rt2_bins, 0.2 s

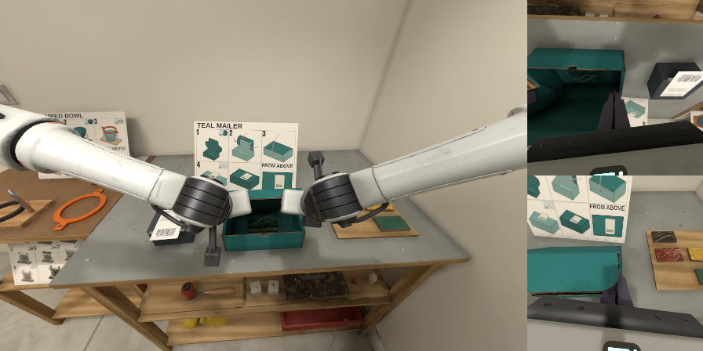R 528 -36 133, 63 12 -77, 7 -99 -10, 2. L 491 157 134, 62 13 -77, -33 94 -11, 2. Base. Head 8 36. Camera 156 12 514, 80 11 -58, 13 -99 0

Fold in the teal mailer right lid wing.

0 123 127 115 135 100 128 254 123 127 115 133 100 127 255 128 128 128 128 128
